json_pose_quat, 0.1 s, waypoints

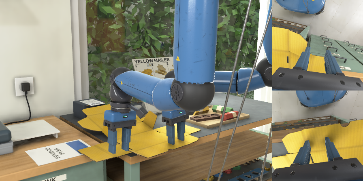R 383 -68 876, 0 -6 -100, 2 100 -6, 41. L 388 194 906, 0 8 -100, 2 100 8, 41. Base. Camera -389 766 1283, 75 -63 -19, -64 -77 -1
{"right": {"position": [0.383, -0.068, 0.876], "rotation": [0.002, 0.011, 0.999, -0.031], "gripper": 0.041}, "left": {"position": [0.388, 0.194, 0.906], "rotation": [0.000, -0.009, -0.999, -0.040], "gripper": 0.041}, "base": [0.000, 0.000, 0.000]}

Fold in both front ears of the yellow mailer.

{"right": {"position": [0.383, -0.068, 0.871], "rotation": [0.001, 0.004, 0.999, -0.032], "gripper": 0.042}, "left": {"position": [0.388, 0.168, 0.925], "rotation": [0.002, -0.003, -0.999, -0.035], "gripper": 0.042}, "base": [0.000, 0.000, -0.001]}
